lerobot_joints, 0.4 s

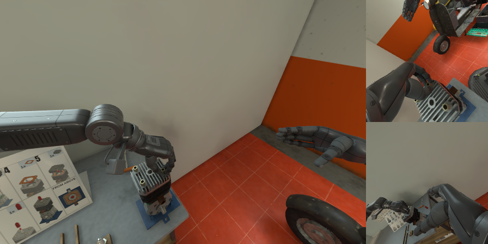R joints 25 127 -62 118 33 60 137, 279 -353 371, 1 98 -17, 100 -2 -6, 96, tips 15 -12 123, 21 106 124, 4 106 125, -13 107 122, -28 104 102. L joints 107 38 -102 121 101 -45 -1, 339 11 256, 1 1 -100, -15 99 1, 4, tips 16 -37 124, 24 -58 124, 6 -55 124, -11 -43 56, -22 -42 51. Torso joints 383. Base. Camera 75 -14 639, 79 -12 -61, -15 -99 0
{"right_j1.pos": 25.4, "right_j2.pos": 127.2, "right_j3.pos": -61.9, "right_j4.pos": 117.7, "right_j5.pos": 33.5, "right_j6.pos": 60.2, "right_j7.pos": 136.7, "right_grip.pos": 100, "right_thumb_x.pos": 15.0, "right_thumb_y.pos": -12.1, "right_thumb_z.pos": 123.1, "right_index_x.pos": 21.1, "right_index_y.pos": 105.7, "right_index_z.pos": 124.2, "right_middle_x.pos": 4.0, "right_middle_y.pos": 106.3, "right_middle_z.pos": 125.3, "right_ring_x.pos": -12.5, "right_ring_y.pos": 106.9, "right_ring_z.pos": 121.6, "right_little_x.pos": -28.1, "right_little_y.pos": 104.4, "right_little_z.pos": 102.2, "left_j1.pos": 107.1, "left_j2.pos": 38.0, "left_j3.pos": -102.0, "left_j4.pos": 120.8, "left_j5.pos": 101.1, "left_j6.pos": -45.4, "left_j7.pos": -1.3, "left_grip.pos": 4, "left_thumb_x.pos": 16.5, "left_thumb_y.pos": -37.1, "left_thumb_z.pos": 123.9, "left_index_x.pos": 23.8, "left_index_y.pos": -57.6, "left_index_z.pos": 124.4, "left_middle_x.pos": 6.0, "left_middle_y.pos": -55.1, "left_middle_z.pos": 124.2, "left_ring_x.pos": -10.5, "left_ring_y.pos": -42.6, "left_ring_z.pos": 56.1, "left_little_x.pos": -21.9, "left_little_y.pos": -41.8, "left_little_z.pos": 51.3, "t1.pos": 383.0, "forward.pos": 0.0, "left.pos": 0.0, "turn_left.pos": 0.0}

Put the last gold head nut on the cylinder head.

{"right_j1.pos": 25.4, "right_j2.pos": 127.5, "right_j3.pos": -61.7, "right_j4.pos": 117.7, "right_j5.pos": 33.5, "right_j6.pos": 60.4, "right_j7.pos": 137.1, "right_grip.pos": 100, "right_thumb_x.pos": 14.9, "right_thumb_y.pos": -12.0, "right_thumb_z.pos": 123.1, "right_index_x.pos": 21.1, "right_index_y.pos": 105.6, "right_index_z.pos": 124.2, "right_middle_x.pos": 3.9, "right_middle_y.pos": 106.3, "right_middle_z.pos": 125.3, "right_ring_x.pos": -12.6, "right_ring_y.pos": 106.7, "right_ring_z.pos": 121.6, "right_little_x.pos": -28.2, "right_little_y.pos": 104.3, "right_little_z.pos": 102.2, "left_j1.pos": 90.7, "left_j2.pos": 28.4, "left_j3.pos": -84.1, "left_j4.pos": 100.8, "left_j5.pos": 122.4, "left_j6.pos": -75.9, "left_j7.pos": -59.0, "left_grip.pos": 0, "left_thumb_x.pos": 14.5, "left_thumb_y.pos": -48.1, "left_thumb_z.pos": 119.9, "left_index_x.pos": 22.9, "left_index_y.pos": -53.8, "left_index_z.pos": 123.2, "left_middle_x.pos": 6.1, "left_middle_y.pos": -52.0, "left_middle_z.pos": 123.2, "left_ring_x.pos": -10.3, "left_ring_y.pos": -42.5, "left_ring_z.pos": 56.1, "left_little_x.pos": -21.2, "left_little_y.pos": -40.9, "left_little_z.pos": 52.1, "t1.pos": 380.3, "forward.pos": 0.0, "left.pos": 0.0, "turn_left.pos": 0.0}
